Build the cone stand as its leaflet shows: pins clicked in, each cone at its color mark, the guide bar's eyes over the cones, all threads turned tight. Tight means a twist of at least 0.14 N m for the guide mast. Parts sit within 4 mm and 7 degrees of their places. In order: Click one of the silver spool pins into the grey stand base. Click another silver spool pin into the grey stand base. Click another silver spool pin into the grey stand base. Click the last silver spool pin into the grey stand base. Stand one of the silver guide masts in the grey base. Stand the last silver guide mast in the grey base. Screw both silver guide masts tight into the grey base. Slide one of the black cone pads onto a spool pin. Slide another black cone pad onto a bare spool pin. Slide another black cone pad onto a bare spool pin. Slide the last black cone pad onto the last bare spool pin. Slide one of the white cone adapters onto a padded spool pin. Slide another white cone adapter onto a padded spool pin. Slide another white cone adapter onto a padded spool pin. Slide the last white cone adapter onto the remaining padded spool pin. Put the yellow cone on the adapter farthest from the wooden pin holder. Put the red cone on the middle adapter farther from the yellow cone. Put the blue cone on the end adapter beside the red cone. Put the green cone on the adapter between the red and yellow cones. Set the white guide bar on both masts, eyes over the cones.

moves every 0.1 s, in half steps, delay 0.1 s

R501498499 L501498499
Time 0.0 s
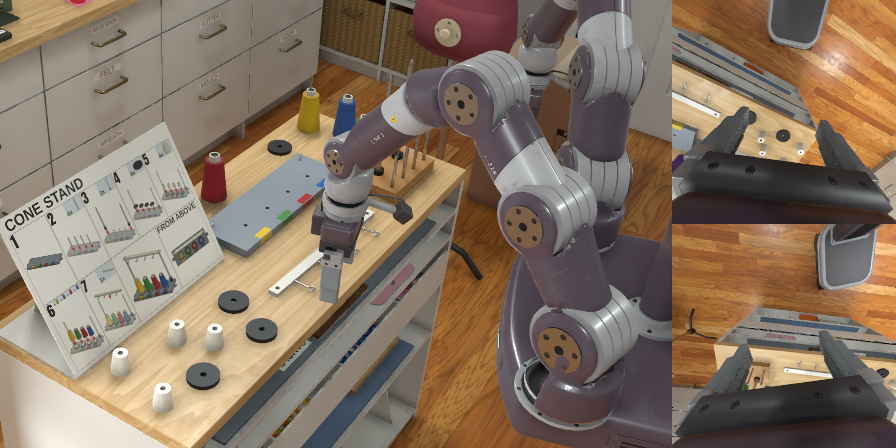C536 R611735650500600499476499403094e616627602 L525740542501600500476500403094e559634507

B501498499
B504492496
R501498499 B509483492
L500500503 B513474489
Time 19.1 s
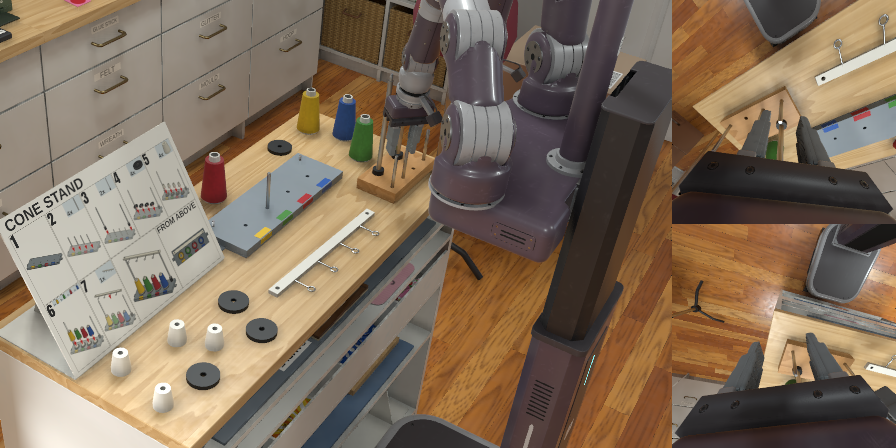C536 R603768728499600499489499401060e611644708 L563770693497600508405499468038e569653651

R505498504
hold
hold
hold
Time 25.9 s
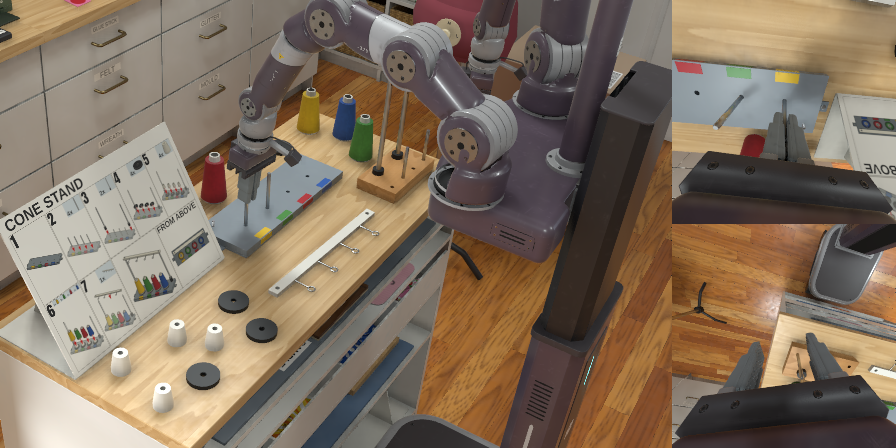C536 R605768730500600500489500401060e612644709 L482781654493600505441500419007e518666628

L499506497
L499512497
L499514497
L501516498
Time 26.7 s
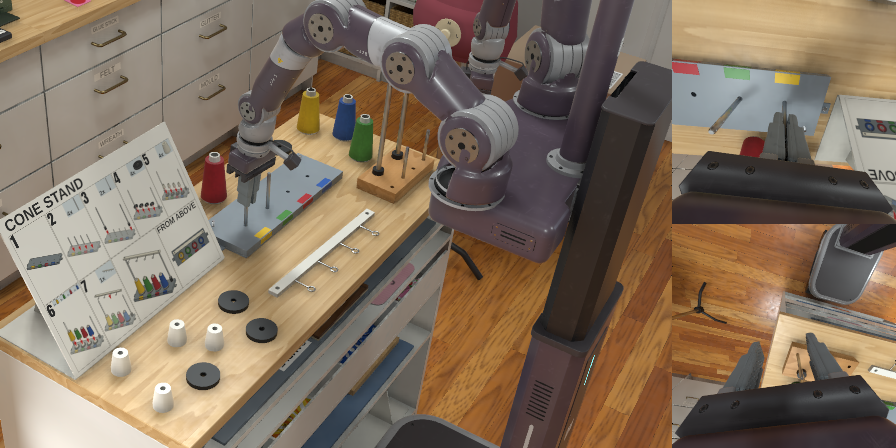C536 R605768730500600500489500401060e612644709 L482783654493600504441500419007e517668628

hold
hold
L499508497
L500502496
L499498497
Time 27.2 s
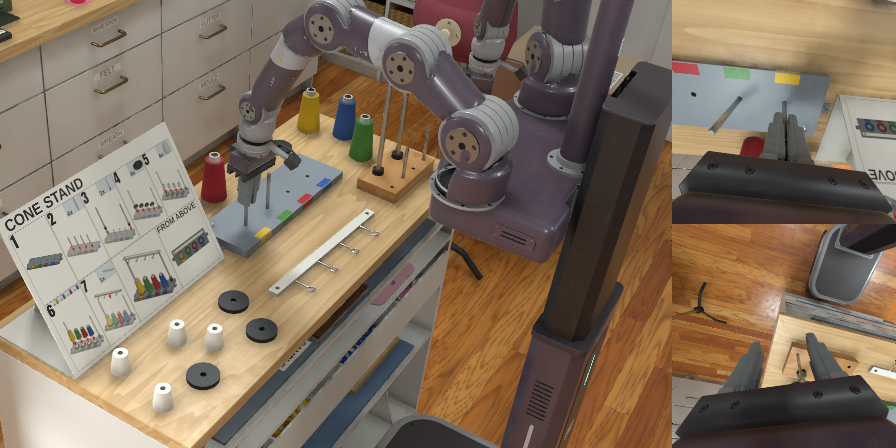C536 R605768730500600500489500401060e612645709 L482783654493600505441500419007e517668628

L501496498
hold
hold
hold
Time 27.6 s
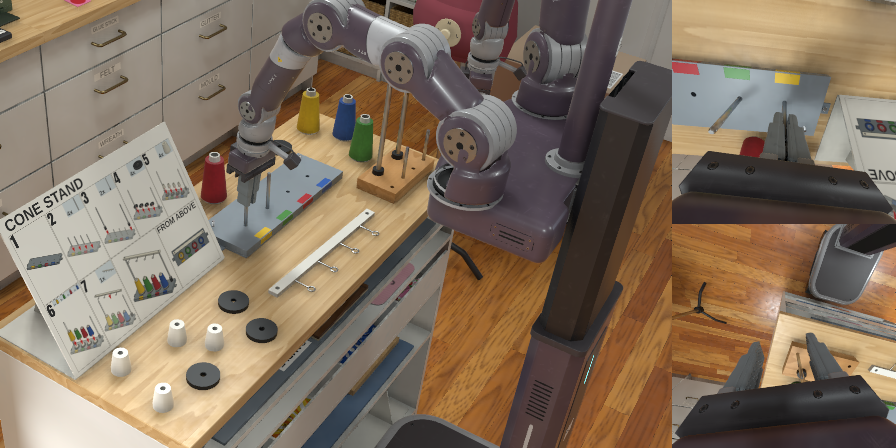C536 R604768730500600500489500401060e612644709 L482783654493600504441500419007e517668628

L499500497500500500515
hold
hold
hold
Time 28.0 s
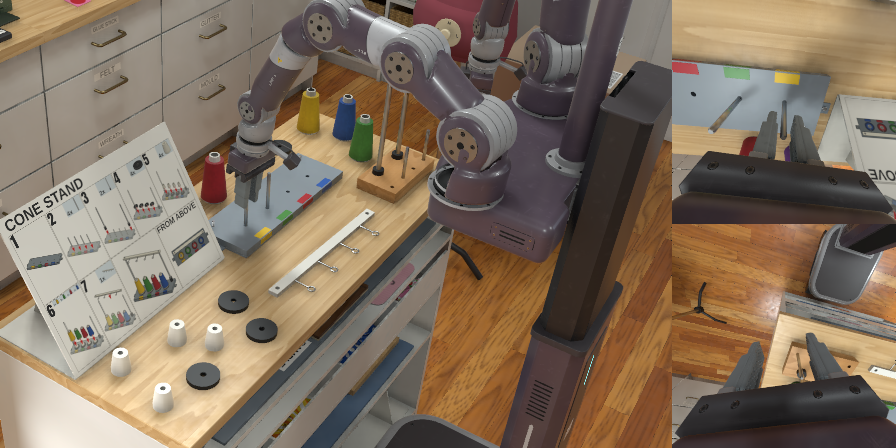C536 R605768730500600500489500401060e612644709 L482783654494600504441500419022e517668628

R499498497 L504496497
R487500496501502503500 L504482497
R469500496501502503483 L502466496
R445502493500506504500 L499450497
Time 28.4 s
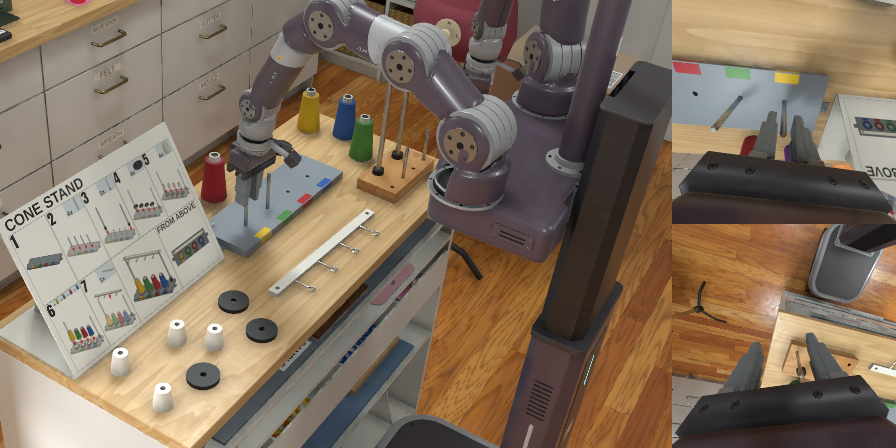C536 R602769729499600500488500401060e611644708 L482781654493600504441499419022e517667628

R428504492500508509477 L501444494501500498514
R422504491501510512500 L503450475499500497500
R426502493501508512500 L505462453495500496530
R443502494503506508500 L508474433495500493500
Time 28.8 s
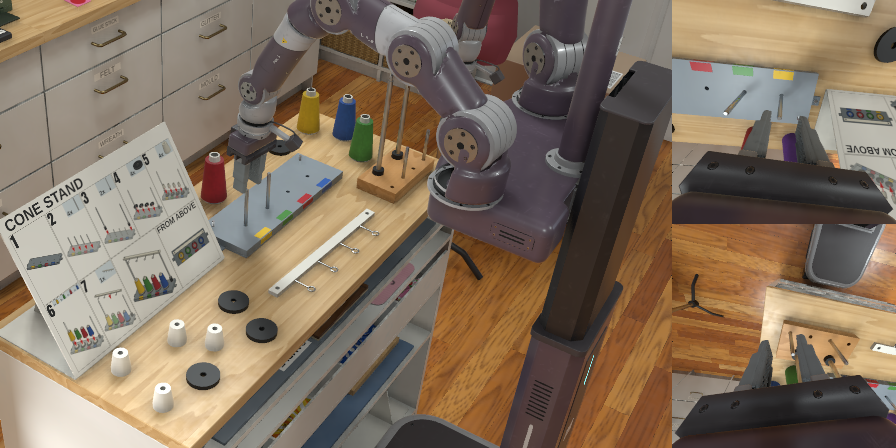C536 R588770728494600501482500402035e604646707 L482771651494600504441500420050e520658625

R463500493502504505500 L510484425494500490500
R480498495 L506492436495500493500
L506496456495500496500
L504498478
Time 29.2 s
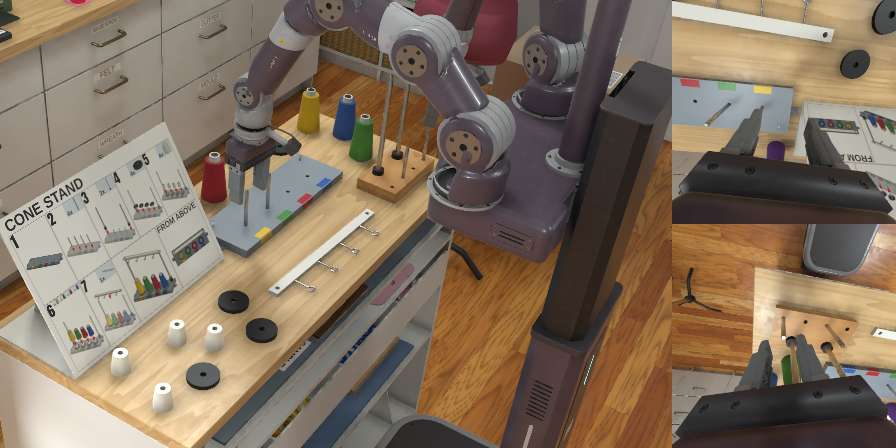C536 R581770728491600502480500402035e600647706 L483768637499600501441500420060e519653618

hold
hold
hold
hold
R501510498
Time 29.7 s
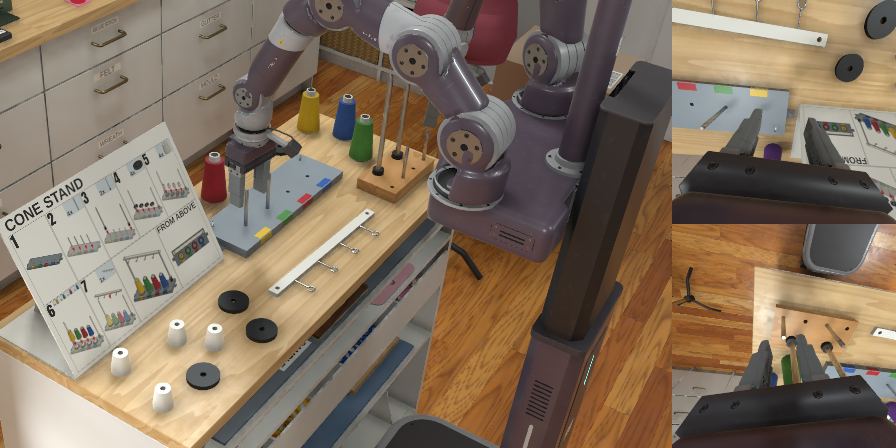C536 R581770728491600502480500402035e600647706 L484768636500600500441500420060e518653617

R500522500
R502536501
R503544499
R501544498
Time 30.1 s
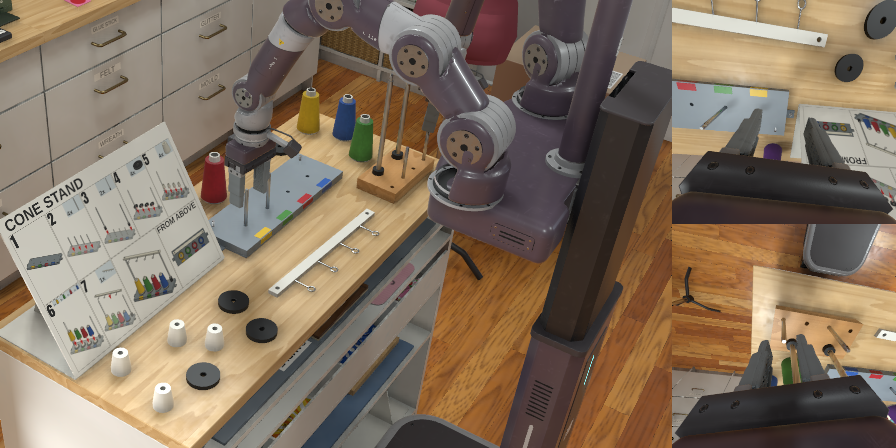C536 R581775728491600502480500402035e599652707 L484768636500600500441500420060e518653617

R501534498
R501522498500500500500
R501512498
R501506498
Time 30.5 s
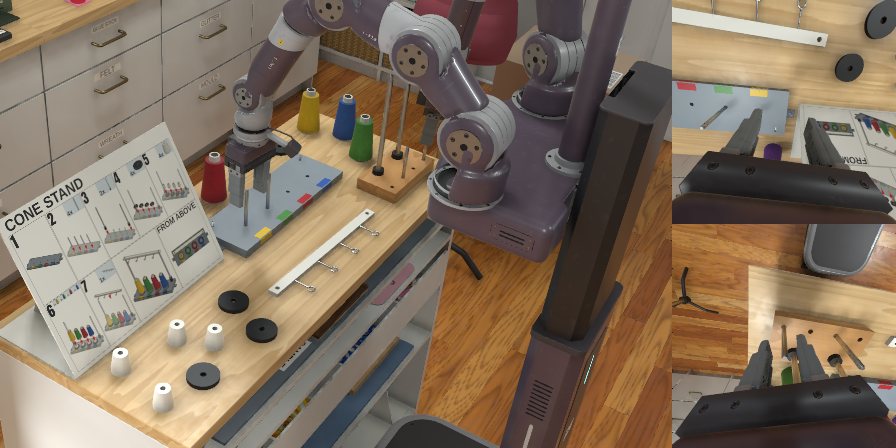C536 R581783728491600502480500402035e598659709 L484768636500600500441500420060e518653617

hold
hold
R503496499500500500464
hold
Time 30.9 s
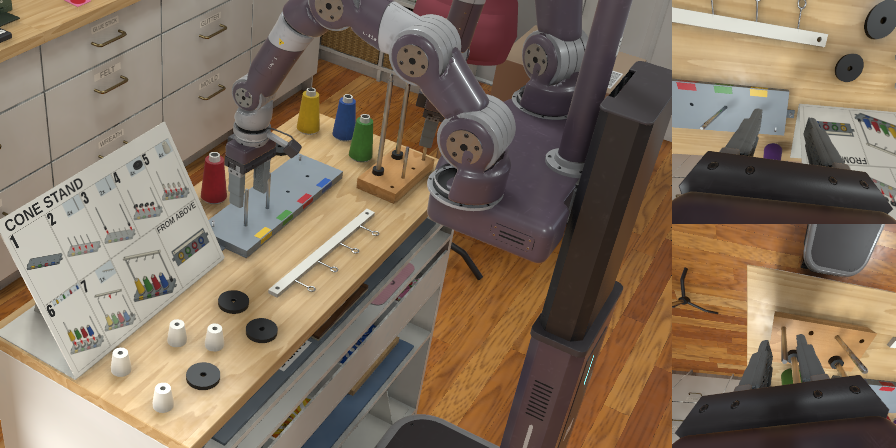C536 R581784728491600502480500402035e598660709 L484768636500600500441500420060e518653617

R501498498
hold
hold
hold
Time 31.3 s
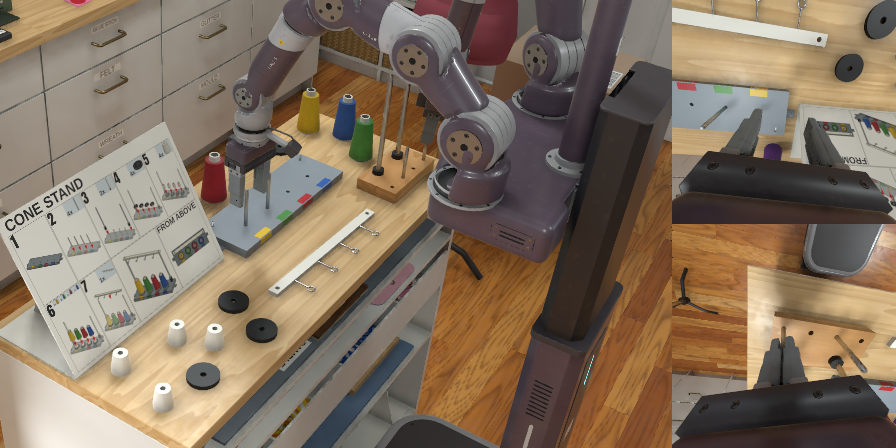C536 R581783728491600502480500402006e598659709 L484768636500600500441500420060e518653617

R501484498
R501468498
R503452499
R503446495
